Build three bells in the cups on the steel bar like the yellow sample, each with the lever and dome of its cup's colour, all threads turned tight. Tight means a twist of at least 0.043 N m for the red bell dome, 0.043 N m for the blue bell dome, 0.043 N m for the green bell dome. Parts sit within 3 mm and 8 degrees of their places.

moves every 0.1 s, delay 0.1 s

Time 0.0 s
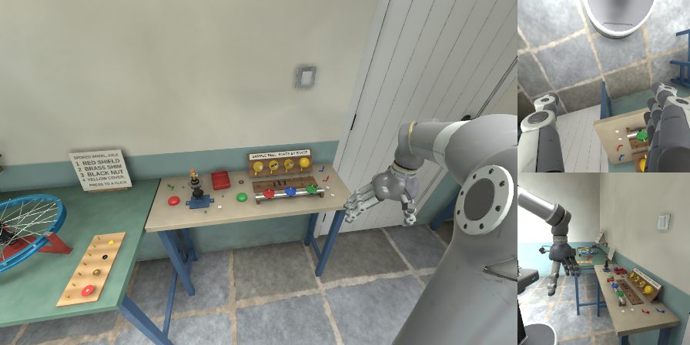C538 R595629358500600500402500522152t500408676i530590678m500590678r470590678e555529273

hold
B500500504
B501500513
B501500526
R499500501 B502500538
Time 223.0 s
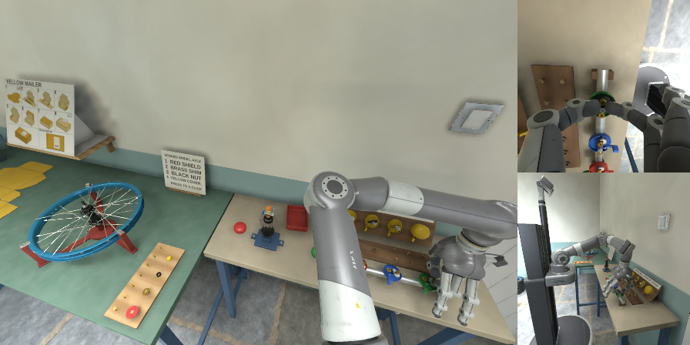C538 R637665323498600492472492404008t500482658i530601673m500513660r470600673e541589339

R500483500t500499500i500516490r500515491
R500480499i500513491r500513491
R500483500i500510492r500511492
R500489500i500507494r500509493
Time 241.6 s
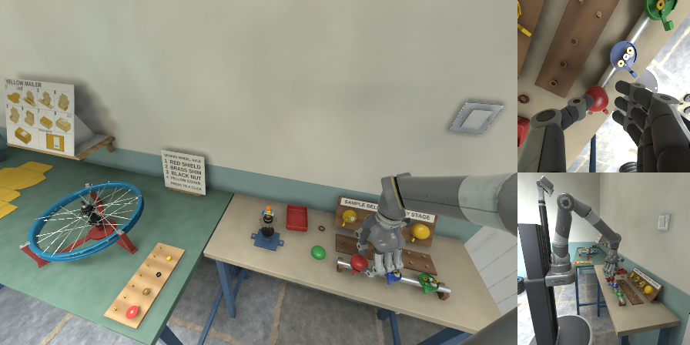C538 R589657336502600491523491403037t500469675i530528677m500530678r470528678e574532262

R500500500
Rr500501500
Ri500501500
R500499500
R502497500
R503494498
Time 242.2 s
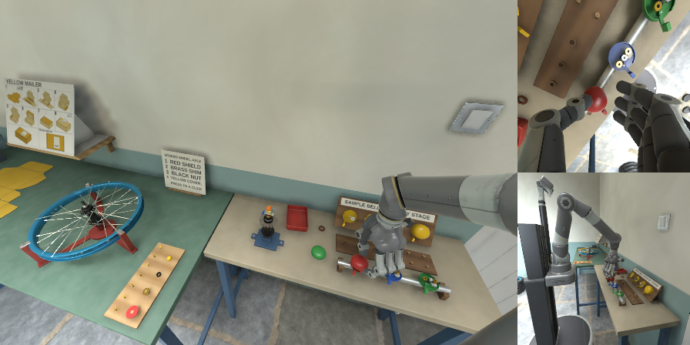C538 R589657336502600491523491403038t500468675i530530677m500530678r470530678e574532262

R502497494
R499502490
R489503488
R478502489
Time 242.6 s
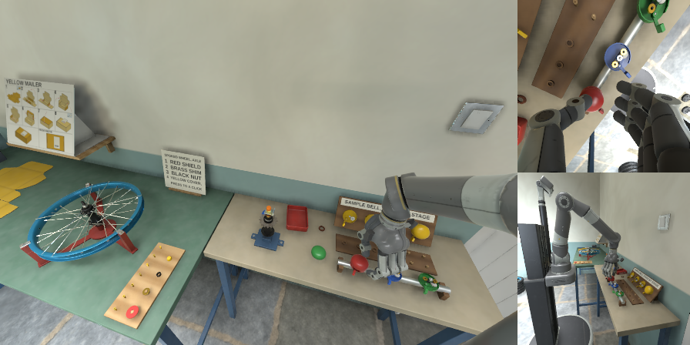C538 R589656334502600491523491403038t500468675i530530677m500530678r470530678e572531261

R472501496
R474500506
R485500515
R499499520e531510510
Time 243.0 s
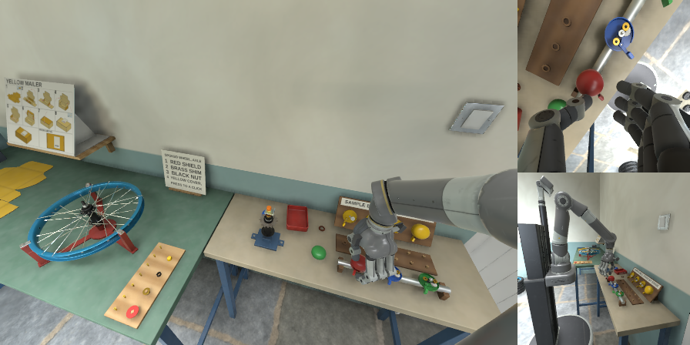C538 R579657332503600491523491403038t500468675i530530677m500530678r470530678e566529260

R510499515e527509506
R510499506
hold
hold
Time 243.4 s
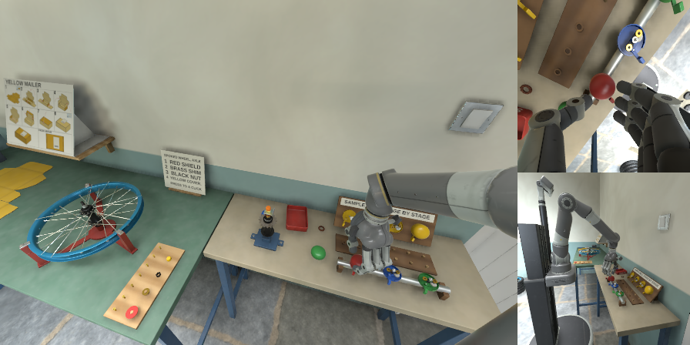C538 R581656338502600491523491403038t500468675i530530677m500530678r470530678e574532263

hold
R502497499
R503494498
R503497494
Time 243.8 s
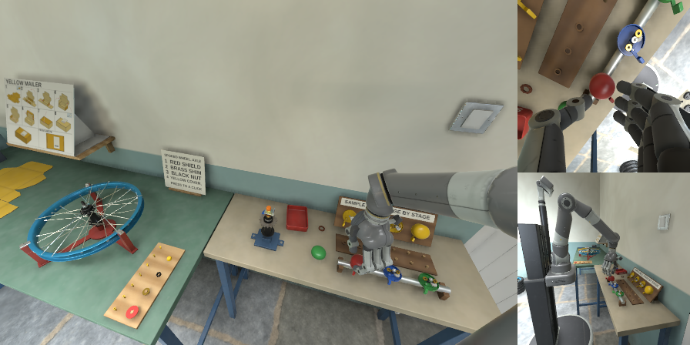C538 R581656338502600491523491403038t500468675i530530677m500530678r470530678e574532263

R499501490
R488503488
R477502489
R472501496
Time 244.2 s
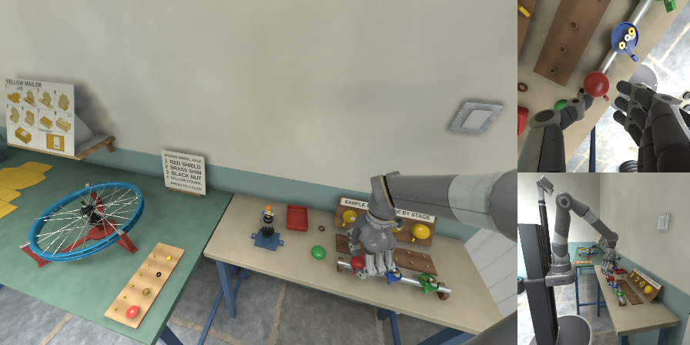C538 R578656334502600491523491403038t500468675i530530677m500530678r470530678e567529260

R474500506
R486500515e518506509
R497500516e529509509
R502500510e520506505
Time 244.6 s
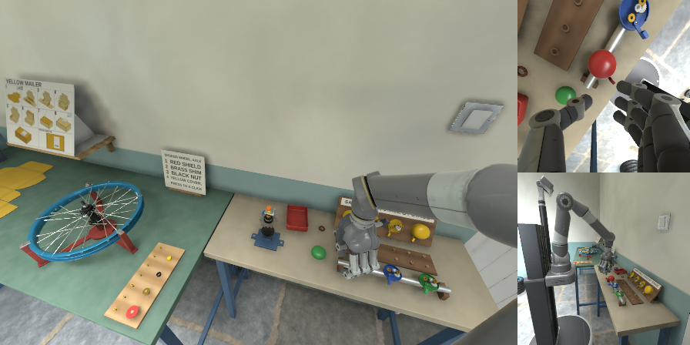C538 R570656337503600491523491403038t500468675i530530677m500530678r470530678e572531263

Re507502500
hold
hold
R502497499
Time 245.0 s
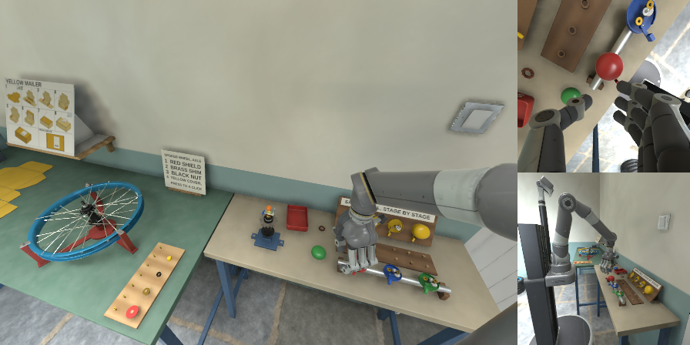C538 R570656339503600491523491403038t500468675i530530677m500530678r470530678e573532263

R503494498
R502497494
R499502490e485494494
R488503488e477492494
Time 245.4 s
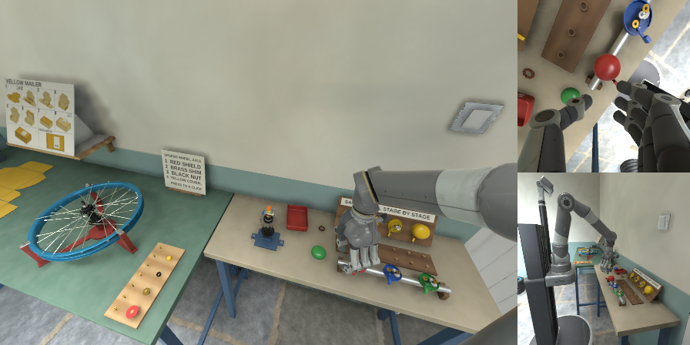C538 R571654338503600491523491403038t500468675i530530677m500530678r470530678e571531261

R477501489e475493494
R473501496e485496499
R475500505e502501506
R485500513e530508510
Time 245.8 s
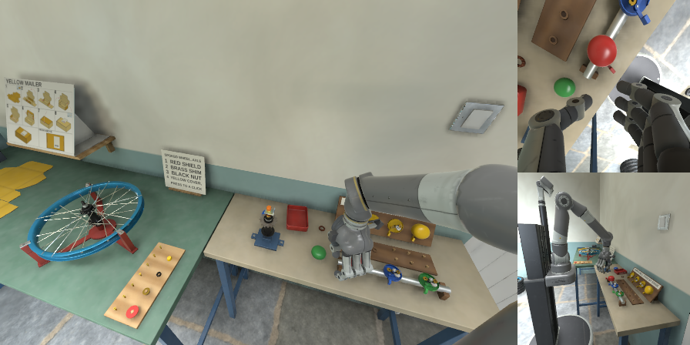C538 R563655334503600491523491403038t500468675i530530677m500530678r470530678e563528260

R496500512e534510508
R501500506501500501500e518506503
R500500501e504501500
hold
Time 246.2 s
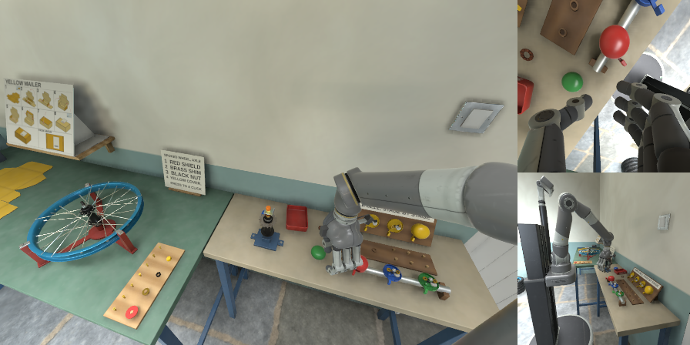C538 R559655338502600491523491403038t500468675i530530677m500530678r470530678e572531263

hold
hold
R500499500
hold
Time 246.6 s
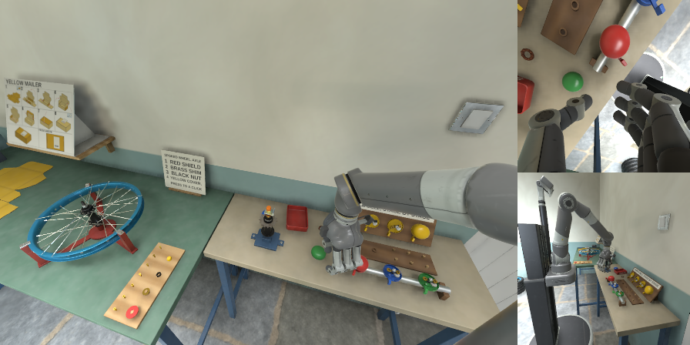C538 R559655338502600492523492403038t500468675i530530677m500530678r470530678e572531263

R501499501
R501498501
R502497501501500500500
R502496500
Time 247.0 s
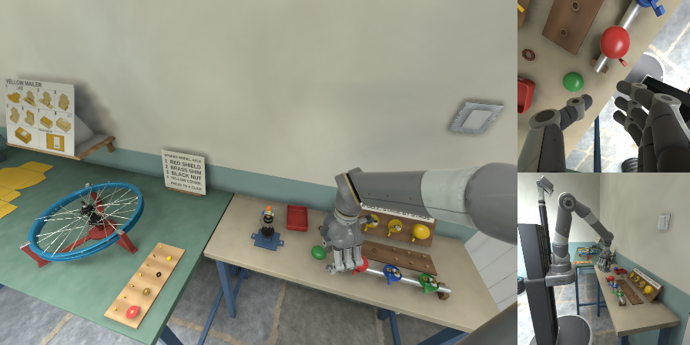C538 R559655338502600492523492403038t500468675i530530677m500530678r470530678e572531262

R502496500501500500500
R503495501501500500500
R504495502502500500500e500499494
R504494502e500499494
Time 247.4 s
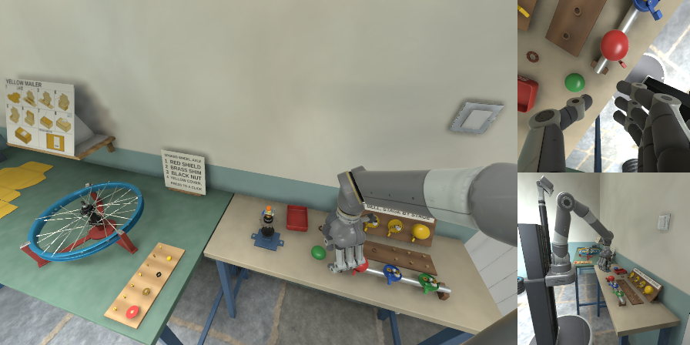C538 R560653339502600494523494403038t500468675i530530677m500530678r470530678e571530260

R504494501501500500500e497499494
R504493501502501499500e496498493
R505493501e496498493
R506493501502500499500e495498494
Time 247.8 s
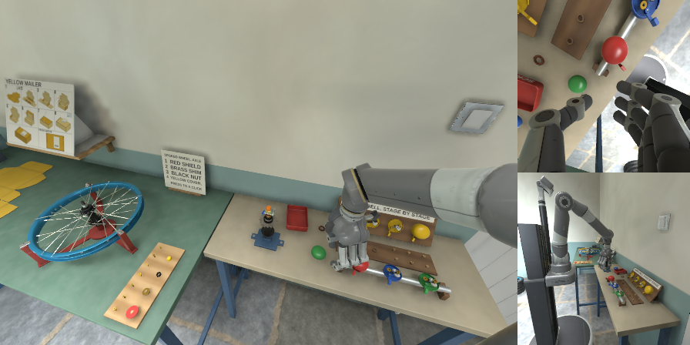C538 R562650339503600496523496403038t500468675i530530677m500530678r470530678e570530258

R505493502e494498493
R505492501502500499500e493498493
R506492502e493497493
R507492501502501499500e492497494
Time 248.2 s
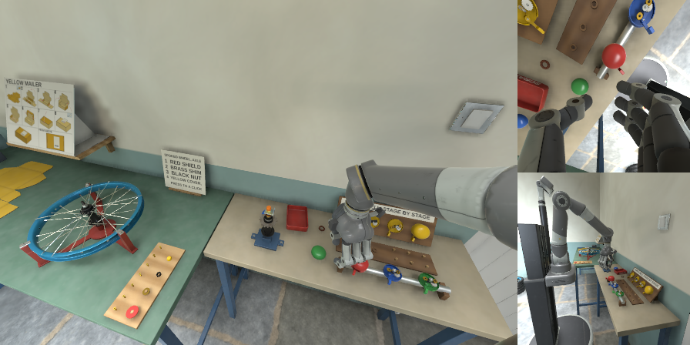C538 R565646340504600500523499403038t500468675i530530677m500530678r470530678e566528254

R506492501e491497493
R506493500502500499500e491498494
R507493501e491498495
R507493501501500499500e490498496
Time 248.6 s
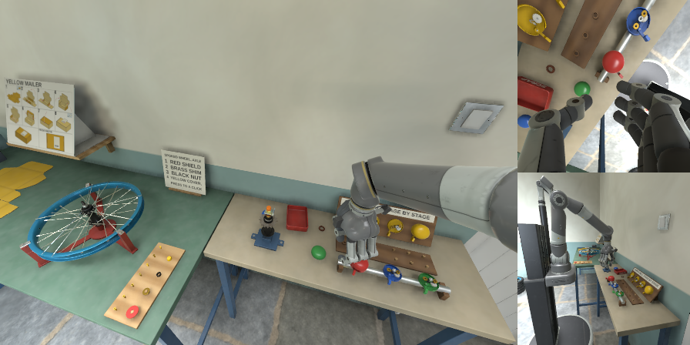C538 R567644340505600502522501402038t500468675i530530677m500530678r470530678e564528252

R507494501501500498500e490498496
R506494500501500498500e490498497
R507495500e489498498
R507496500500500499500e489498499
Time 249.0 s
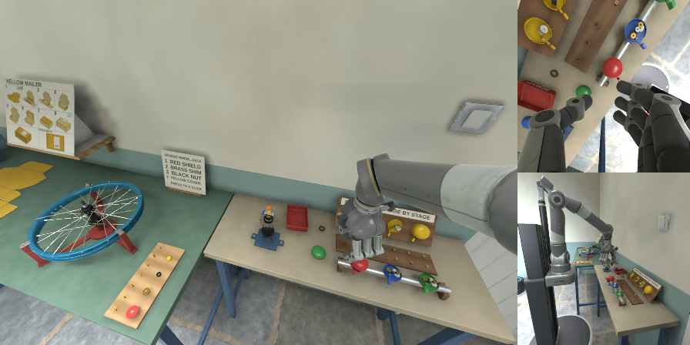C538 R571640341508600504522502402038t500468675i530530677m500530678r470530678e558527250

R507496500500500498500e489498499
R507497499e489498500
R506498499500500499500e490499501
R506498500500500498500e490499502
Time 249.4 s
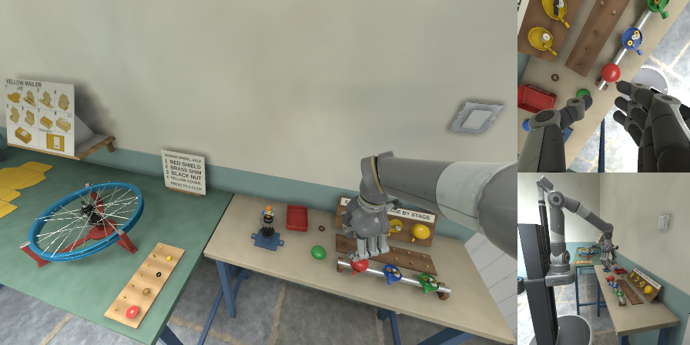C538 R574639340510599504522502402038t500468675i530530677m500530678r470530678e554526250

R507499500e490499504
R507500500499500499500e491499505
R507501500e493500505
R506502499499500499500e493500505
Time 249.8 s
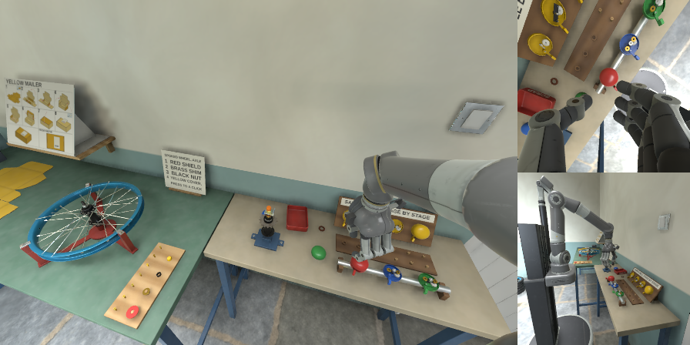C538 R577639340512599503522500402038t500468675i530530677m500530678r470530678e550526252

R506502499499500500500e493500506
R506503499498500500500
R506504499
R505504499499499500500
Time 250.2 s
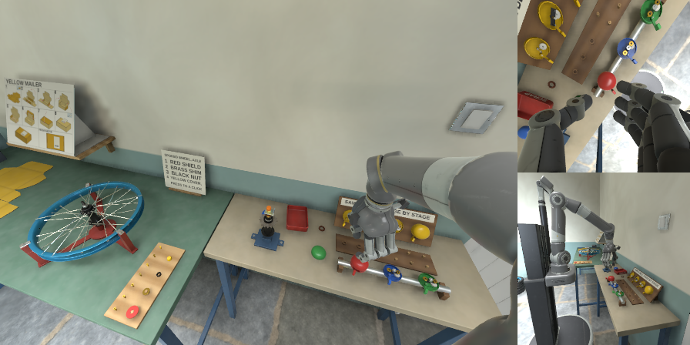C538 R579640340512599501522499402038t500468675i530530677m500530678r470530678e548526255

R505504498498499500500
R506505499498500501500
R505506499
R505506499499500501500
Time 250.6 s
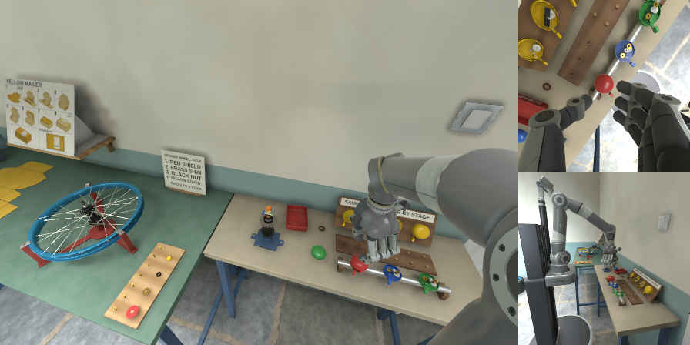C538 R581642340511599499523496403038t500468675i530530677m500530678r470530678e546526258

R505506498498500501500e501501508
R504506499498500501500
R505506498498500501500
R506507498498500502500
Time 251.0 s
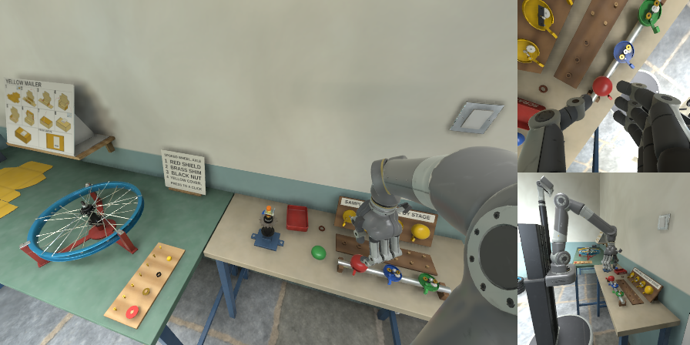C538 R583644339510599497523494403038t500468675i530530677m500530678r470530678e546526262

R505507499499500502500
R503506499499500502500
R503505498499500502500e505501505
R503505499
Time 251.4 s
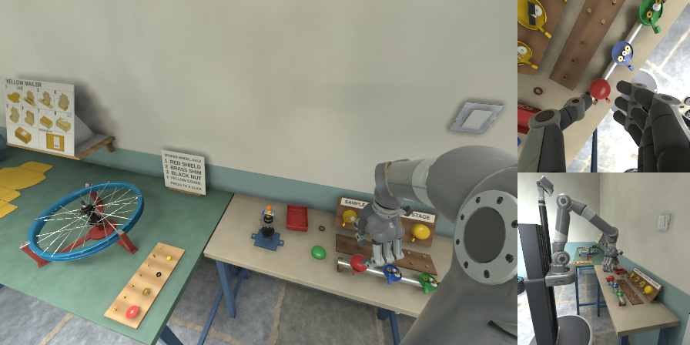C538 R585647338507600494523493403038t500468675i530530677m500530678r470530678e547527265

R504505499499500501500
R502505499499500502500
R502504499
R502503499500500501500
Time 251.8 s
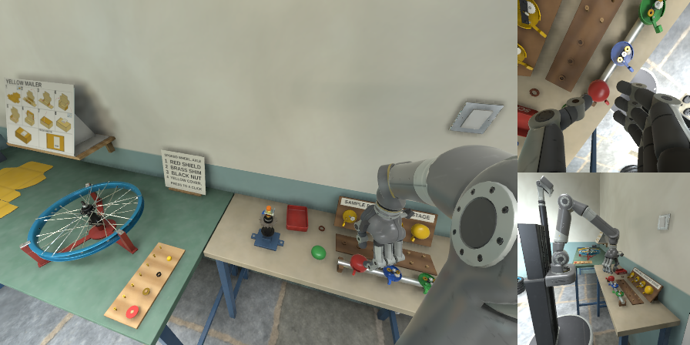C538 R586649338505600493523492403038t500468675i530530677m500530678r470530678e548527267

R501503499500500502500e505501502
R501503500e506501502
R502503499
R501502499500500501500
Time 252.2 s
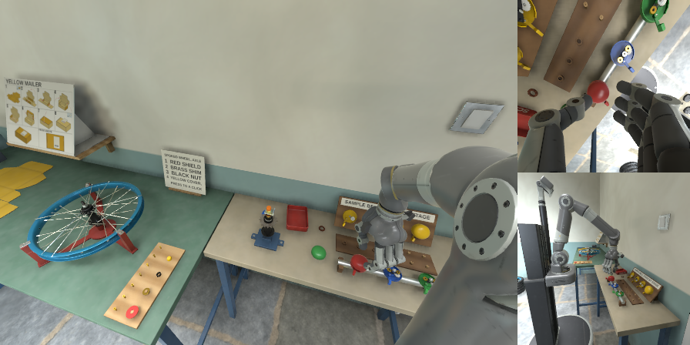C538 R587651337503600493523492403038t500468675i530530677m500530678r470530678e549528268

hold
R501501500
hold
hold
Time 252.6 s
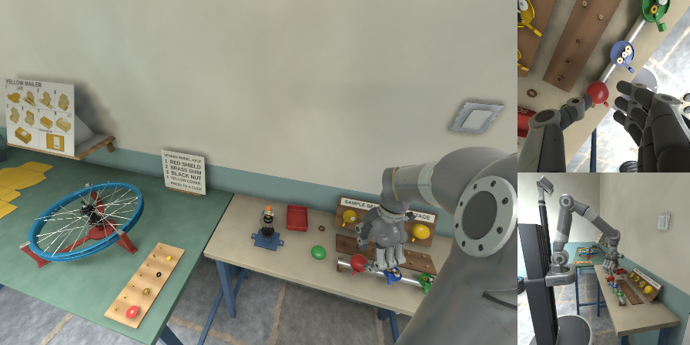C538 R587651337502600493523493403038t500468675i530530677m500530678r470530678e550528268

R500502500
R500504500
R500512499499500500500
R501518499
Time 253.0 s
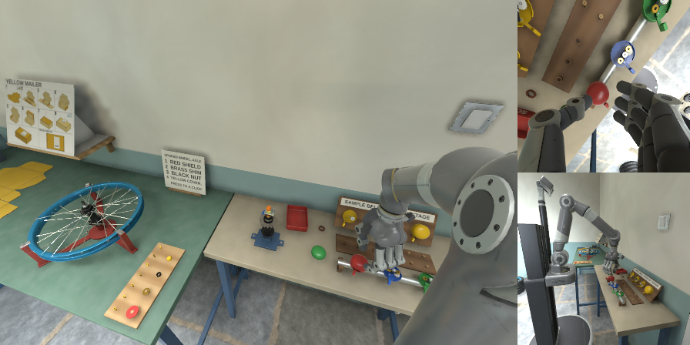C538 R587653337502600493523492403038t500468675i530530677m500530678r470530678e550528270

R507514498498500500500
R512505494496500499500
R513501489497500499500
R509502485
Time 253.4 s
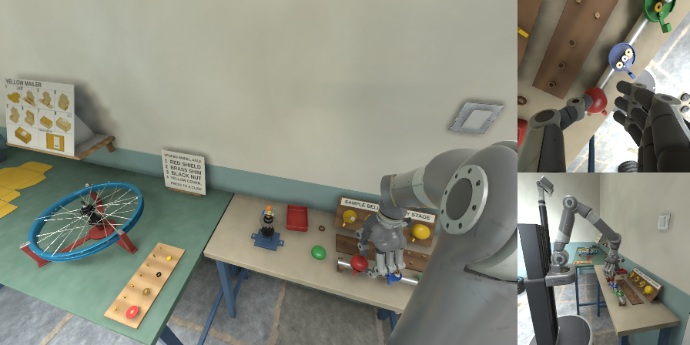C538 R591658335503599488523488403039t500467675i530530677m500530678r470530678e551529274

R501502481
R490502480t500501501i500500501
R475502485
R467502493
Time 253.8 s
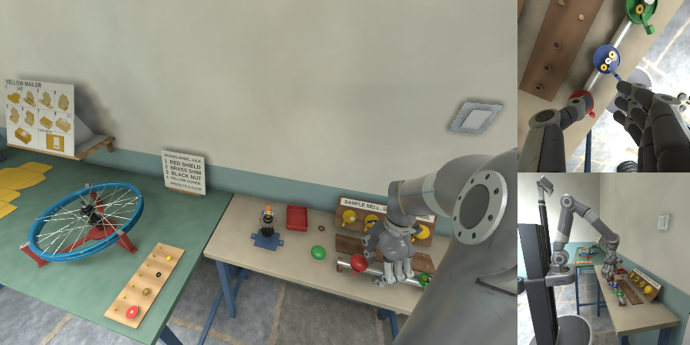C538 R591658329503599489523488403036t500470675i530530678m500530678r470530678e550528269

R472501504t500496502
R483501513
R496501519t500494502
R507501520t500492502
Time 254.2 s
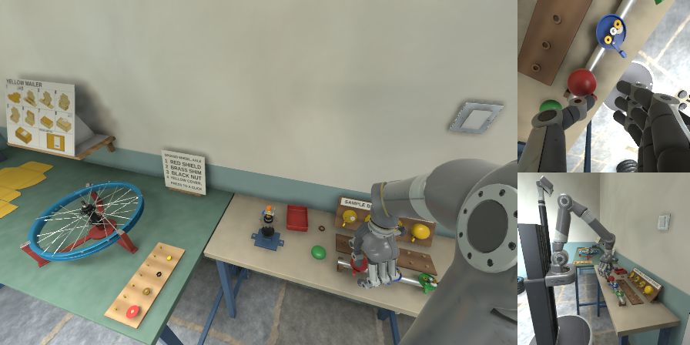C538 R580658330503599488523488404034t500472675i530530678m500530678r470530678e549528268

R523502516t500492502
R533503507t500495501
R528502496
R517502487
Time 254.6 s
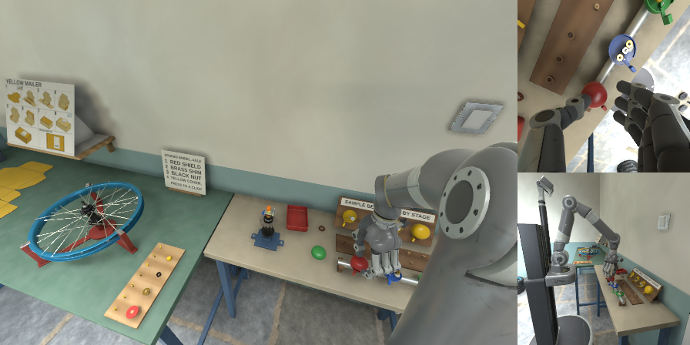C538 R589658335502599488524488404042t500464677i530530678m500530678r470530678e551529273

R505502481t500501500
R493502480t500503499
R476503482t500506499
R463504488t500504499
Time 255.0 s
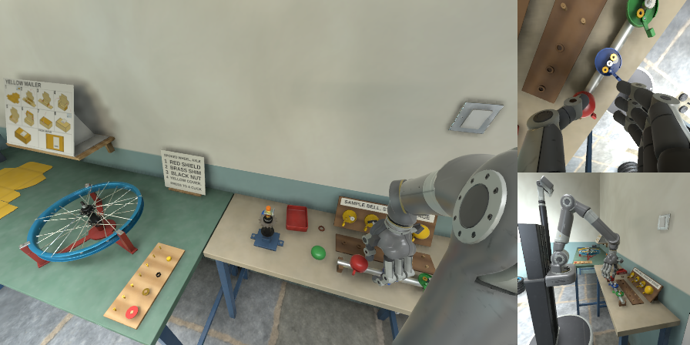C538 R592657330503599490522489403042t500464677i530530678m500530678r470530678e550528269

R469502502
R481501512
R494501518t500496501
R505501520
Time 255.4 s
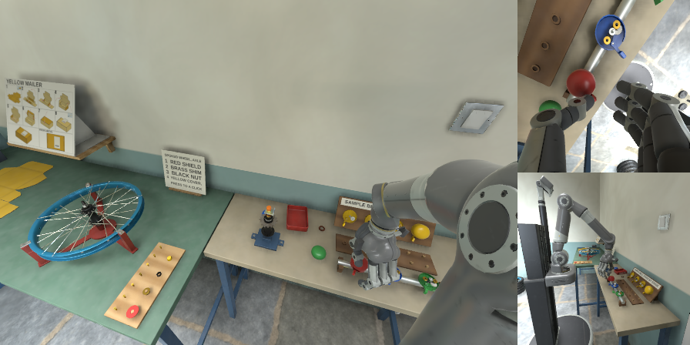C538 R580658330503599488523488403035t500471675i530530678m500530678r470530678e548528268

R521502517t500494502
R532503510
R529502498
R519502488
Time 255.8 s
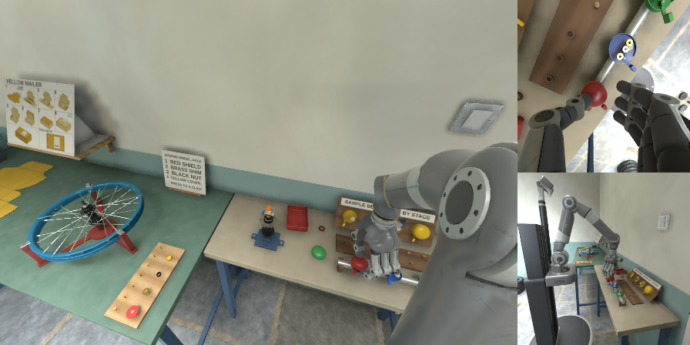C538 R589658336502599488524488404041t500466676i530530678m500530678r470530678e551529274

R507502481
R495502479t500502500
R478503482t500503500
R466503488t500501500
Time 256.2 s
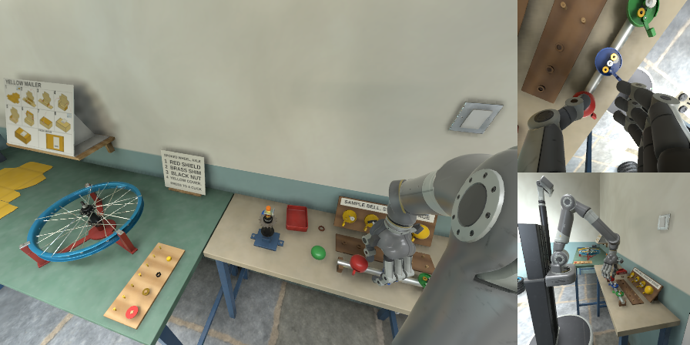C538 R591658329503599489522489403038t500468676i530530678m500530678r470530678e550528268

R469502501
R480501511
R492501517t500495501
R503501520
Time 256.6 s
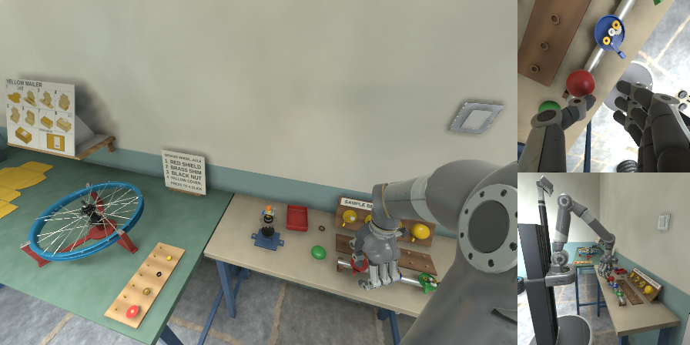C538 R580658330503599488523488404035t500472675i530530678m500530678r470530678e549528268

R518500517t500493502
R529499511
R525500503
R513501498
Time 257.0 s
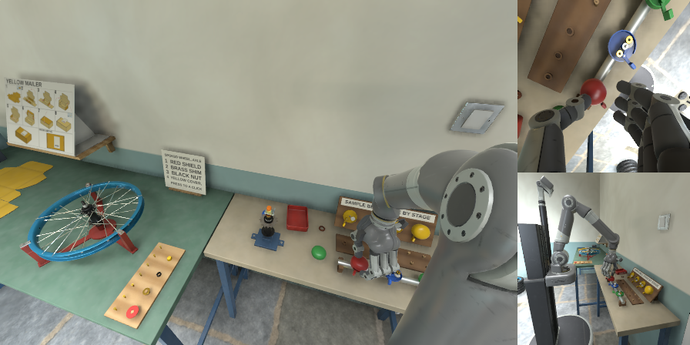C538 R586658335503599488524488404041t500465677i530530678m500530678r470530678e550529273

R506502495t500501500
R505503494
R505504494t500504499
R503504493t500506499
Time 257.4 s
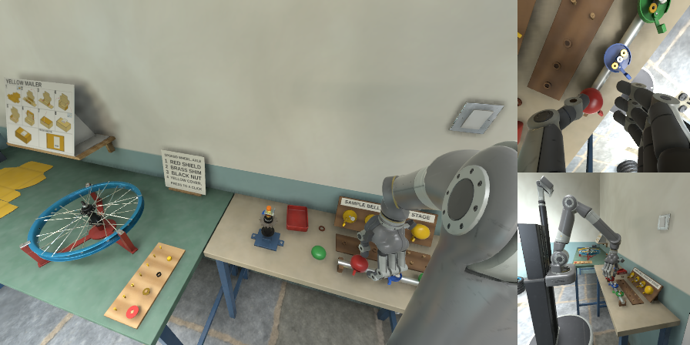C538 R591658334502599489523489403045t500461677i530530678m500530678r470530678e551529273

R502504494t500508498
R502504494t500511498
Rt500513498
Rt500515498
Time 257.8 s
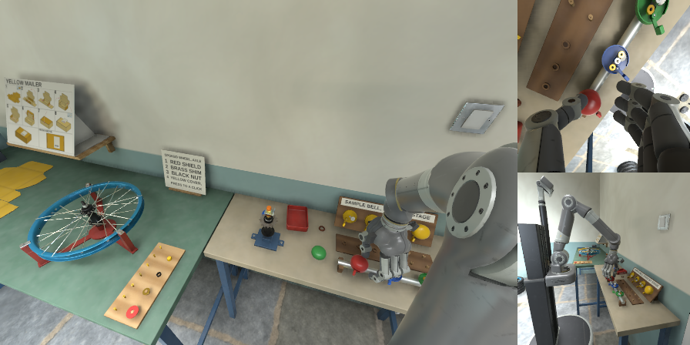C538 R591658333502599490524490403047t500459677i530530678m500530678r470530678e552529272

Rt500516497
Rt500518497
Rt500517497
Rt500515497
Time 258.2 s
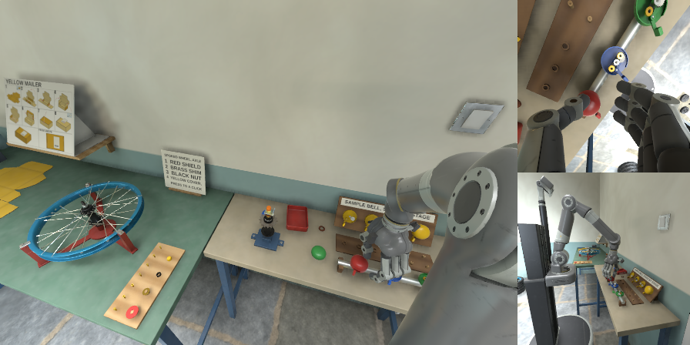C538 R592658333503599490523490403042t500464676i530530678m500530678r470530678e551529272

R498503496t500511498i500495499m500496500r500497500
R496501496498499500500t500508499r500496500
R494499498499499501500t500502500i500495500m500496501
R489500504502499501500t500501499i500496500m500496500r500496500
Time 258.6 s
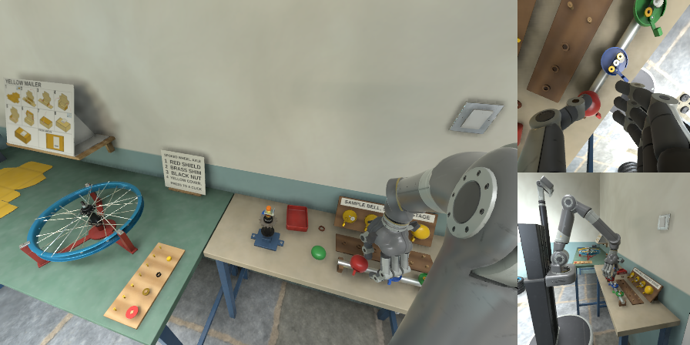C538 R592658333503599490523490403036t500467676i530527678m500527678r470528678e551529271

R486502511505499501500t500501500i500501500m500499500r500501500
R485504512506500502500t500504499i500499500m500499499r500499500
R488505510506502502500t500507499m500498500r500499500
R493506507504509501500i500498500m500498500
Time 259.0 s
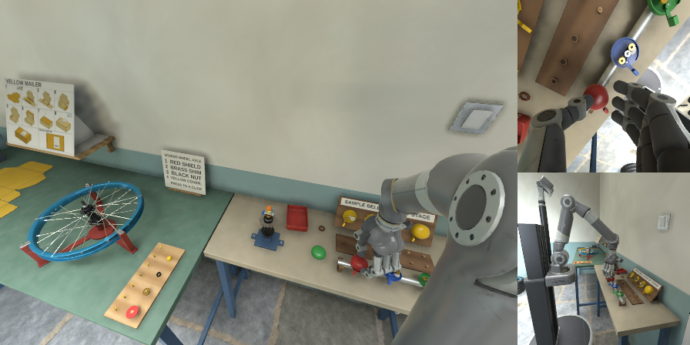C538 R586658337501600496523496403030t500471676i530525678m500525678r470526678e550528270

R496506503502519500500t500501500r500498500
R499504501500532500500t500500501r500499500
R499503500500539500500t500502500i500498500m500497500r500499500
R500503501500529500500m500496499r500499500
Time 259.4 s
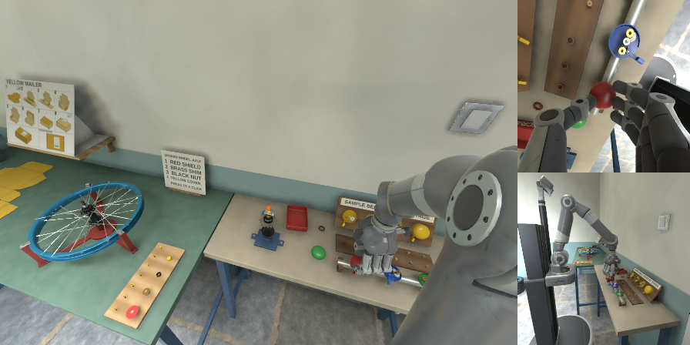C538 R584660339500600499487499401027t500475675i530523678m500525678r470524677e550528271

R500502500500516500500
R500502500500510500500
R500502500500508500500
R501502499500507500500
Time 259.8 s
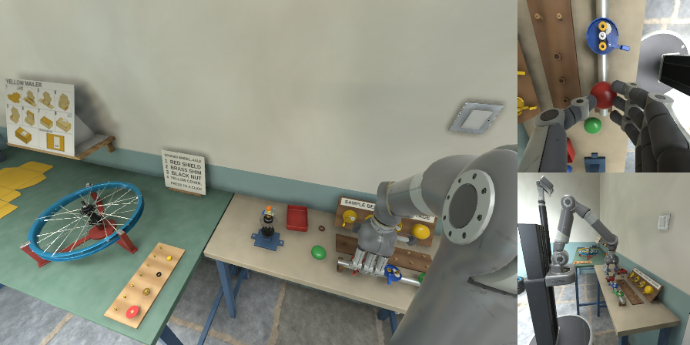C538 R584660339500600500465500406027t500475675i530521678m500526679r470523677e550528271

R501502499500508500500
R501502500500508500500
R500502500500508500500
R501502499500508500500
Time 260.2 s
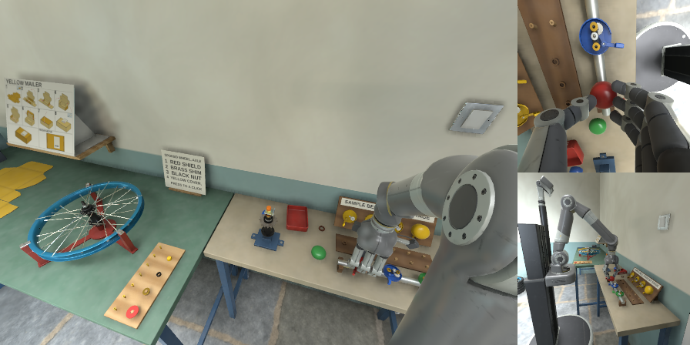C538 R584660339500600500453500412028t500475675i530521678m500527679r470523677e549528271

R501502499499508500500
R501503499499508500500
R500503499500508500500e492501506
R500503499500508501500e486502508
